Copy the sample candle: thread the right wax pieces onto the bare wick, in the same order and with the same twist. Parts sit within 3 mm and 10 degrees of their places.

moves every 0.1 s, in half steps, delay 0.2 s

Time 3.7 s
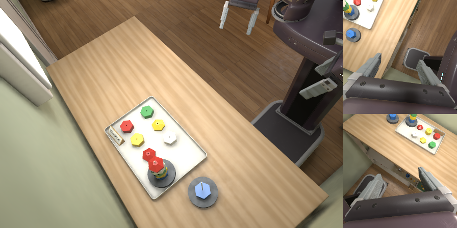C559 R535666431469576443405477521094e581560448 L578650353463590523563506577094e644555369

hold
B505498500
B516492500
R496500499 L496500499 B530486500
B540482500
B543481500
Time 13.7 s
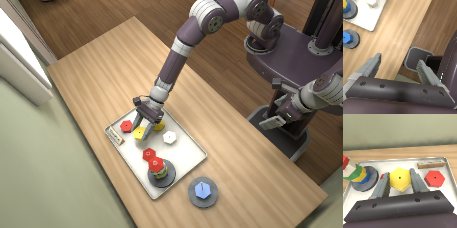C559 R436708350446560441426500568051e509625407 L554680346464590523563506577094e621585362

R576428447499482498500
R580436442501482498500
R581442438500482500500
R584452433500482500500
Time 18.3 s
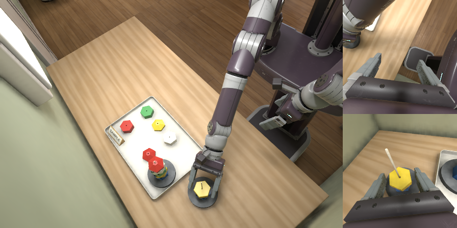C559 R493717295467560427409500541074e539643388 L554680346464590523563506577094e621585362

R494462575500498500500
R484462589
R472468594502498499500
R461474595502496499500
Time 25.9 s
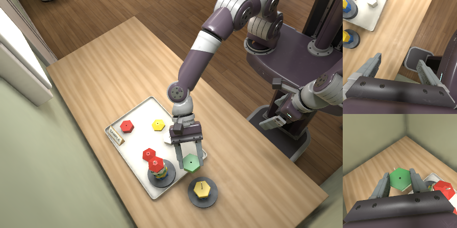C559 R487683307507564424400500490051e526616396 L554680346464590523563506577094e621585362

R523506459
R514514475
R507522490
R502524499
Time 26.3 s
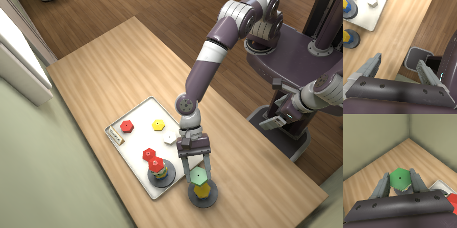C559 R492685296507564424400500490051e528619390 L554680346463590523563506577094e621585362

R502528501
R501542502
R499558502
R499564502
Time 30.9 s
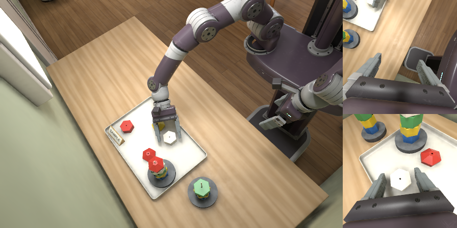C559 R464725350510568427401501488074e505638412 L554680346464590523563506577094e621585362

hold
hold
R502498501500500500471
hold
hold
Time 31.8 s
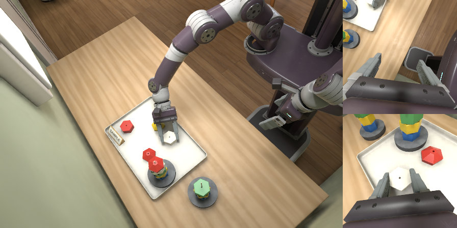C559 R464727350510568427401501488051e505639412 L554680346464590523563506577094e621585362

R511446491500502500500
R519430478502508499500
R527420464500514500500
R535418454500520500500
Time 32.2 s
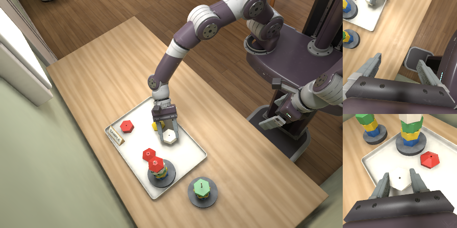C559 R465720349508568427401500489051e507634412 L554680346464590523563506577094e621585362

R539422445500526500500
R543428438500530500500
R547436435500530500500
R548442431500528500500
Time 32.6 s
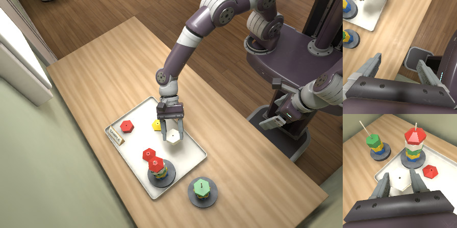C559 R471703340497568427400500504051e519620410 L554680346464590523563506577094e621585362

R548446429500528500500
R546454430500526500500
R542464435500522500500
R535476446500516500500
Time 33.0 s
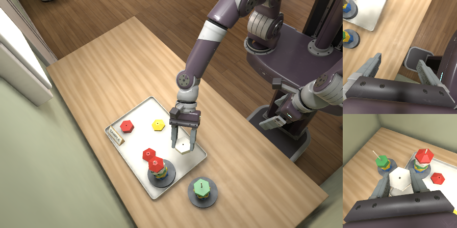C559 R481691324481569430404500526051e533611405 L554680346464590523563506577094e621585362

R525484459500510500500
R514490473498506501500
R509494484
R506496493500502500500
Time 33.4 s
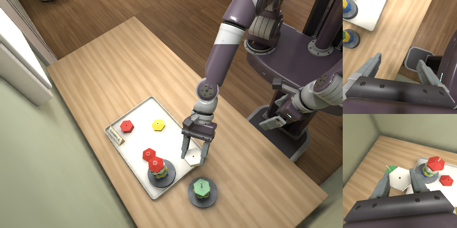C559 R488685312472569433408500538051e538606398 L554680346464590523563506577094e621585362

hold
R501500502500500500500
hold
hold
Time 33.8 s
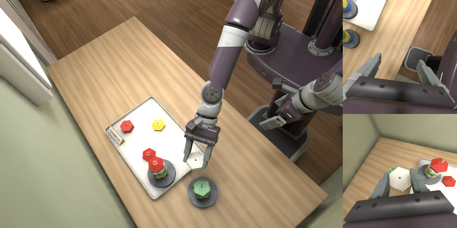C559 R489685309470568433409500540051e539606396 L555680346463590523563506577094e621585362

hold
hold
R503498490
R505500476
R509500457
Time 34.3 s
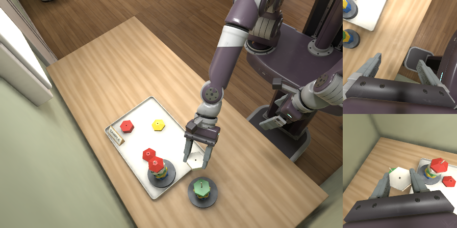C559 R489685309470568433408500540051e539606397 L554680346463590523563506577094e621585362

R513500441500500500500
R512502445
R509504457
R504508474
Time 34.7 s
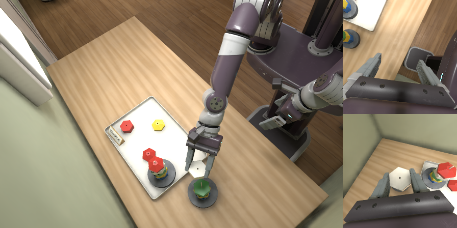C559 R491686301471569434408500540051e537607390 L554680346463590523563506577094e621585362

R503518488
R501524496
R500530500
R499544502
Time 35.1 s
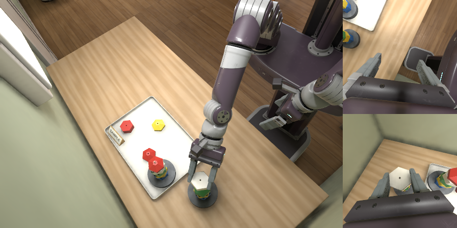C559 R492689294470568433408500540051e537611384 L555680346463590523563506577094e621585362

R499556502
R499552502
R501542502
R501526502
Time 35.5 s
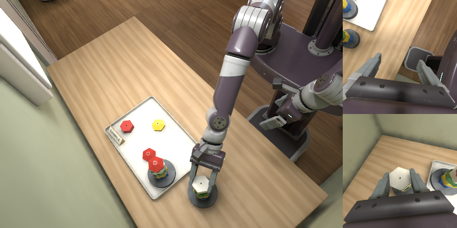C559 R492699294470568433408500540051e536619383 L555680346463590523563506577094e621585362

R501516502500500500523
hold
hold
hold
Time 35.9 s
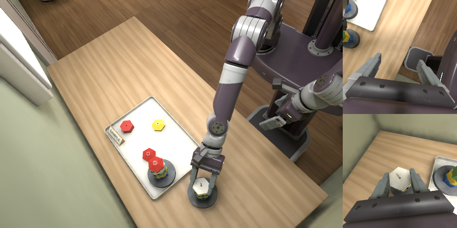C559 R492706294470568433408500540053e536626383 L554680346463590523563506577094e621585362

hold
hold
R505494510
R510486524
R512476543
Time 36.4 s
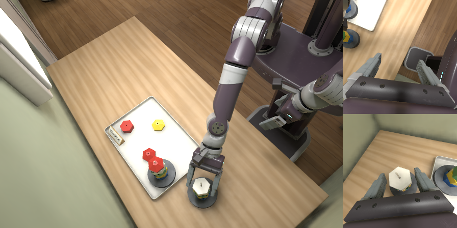C559 R492706294470568433408500540074e536626383 L554680346463590523563506577094e621585362

R510470564498498499500
R499468581498492501500
R482470590498488501500
R459478590496486499500e487486565
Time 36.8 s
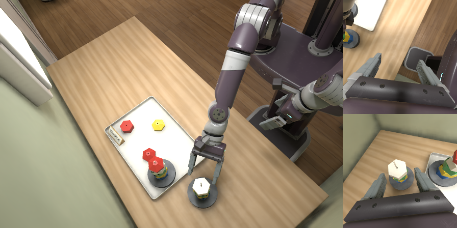C559 R494701305471567432408500539074e540623392 L555680346464590523563506577094e621585362

R438490582496484499500e471498550 Le498496499
R423502571496482501500
R415510562496482501487
R409516552496482501500
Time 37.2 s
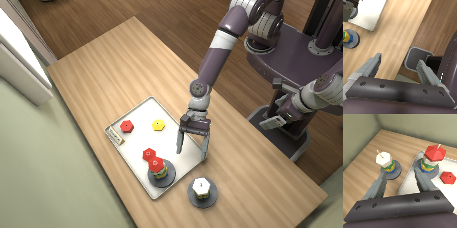C559 R484697323479565427404500528074e538621407 L555680346463590523563506577094e621584362

R405520545495482503500
R405528539495484503500
R407532533495486503500
R415534525496488501500
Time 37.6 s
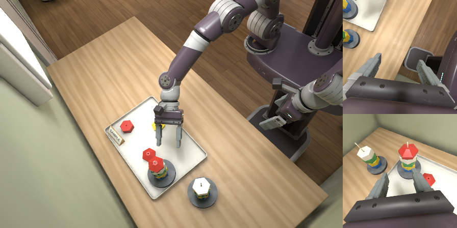C559 R463701334489563423401501514061e523629410 L554680346463590523563506577094e621584362

R425536520496490501500
R444532513498492501500
R465526506
R483516501499500502500
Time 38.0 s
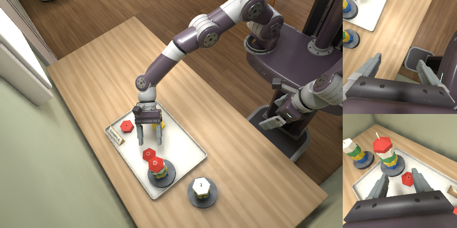C559 R446710339497561421400501505061e507643411 L554680346463590523563506577094e621584362

R494508498
R499502498499500502500
hold
hold
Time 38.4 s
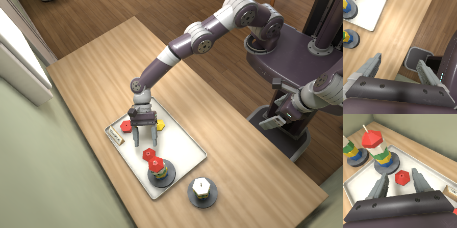C559 R442714340498560420400501503061e502650411 L554680346463590523563506577094e621584362

hold
R502504494
R501512490
R501524482
R501530475
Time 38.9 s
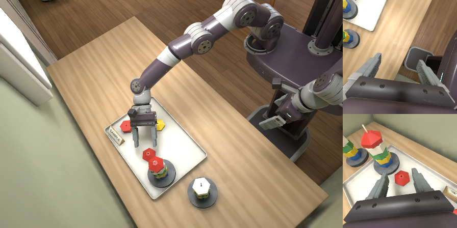C559 R442714339497560420400500503061e502651410 L554680346464590523563506577094e621584362

R500534477498502501500
R500534487
R502530494
R502524499500500500500
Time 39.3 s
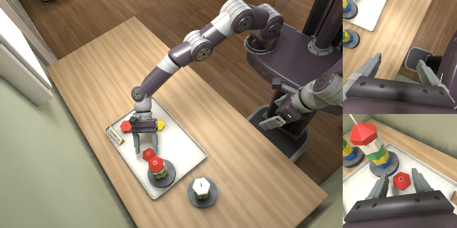C559 R442721335497560420400500504061e500657407 L554680346464590523563506577094e621584362

R502516501
R502510501
hold
hold
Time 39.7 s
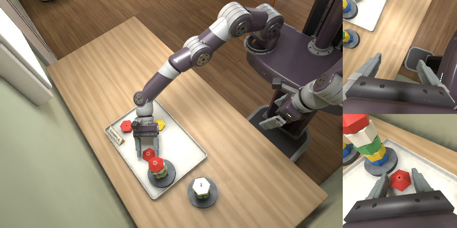C559 R442727334497560420400500504061e500662407 L554680346464590523563506577094e621584362

hold
R502498501500500500484
hold
hold
hold
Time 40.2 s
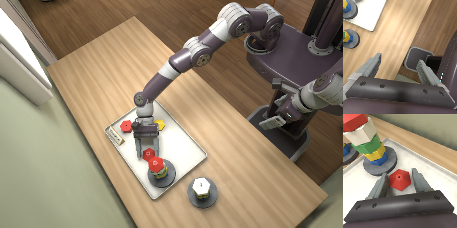C559 R441727334497560420400500504057e500662407 L554680346464590523563506577094e621584362

R503492503
R505484506500500500493
R507468511500500500504
R514448515
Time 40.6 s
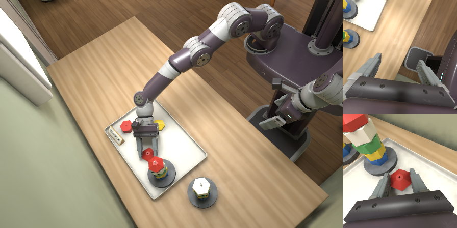C559 R442727334497560420400500504051e500662407 L554680346464590523563506577094e621584362

R530432517500498500500
R547420516500496500500e537428515
R562418510502494501500e546424514 Le498500501
R572420503502492501500
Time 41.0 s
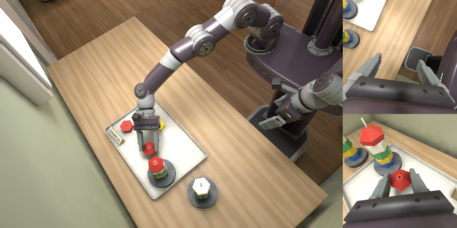C559 R446715337497559420400500504051e503651409 L554680346464590523563506577094e621584362

R579426492501490498500
R583432481501490498500
R584440469501490498500
R583446458501492498500
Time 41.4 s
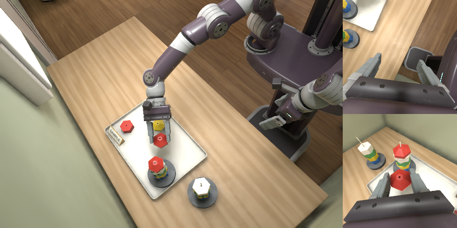C559 R461699337501560420400500499051e514635412 L554680346464590523563506577094e621584362

R575452443500492500500
R567462428500492500500
R552472422500492500500
R535482425500494500500
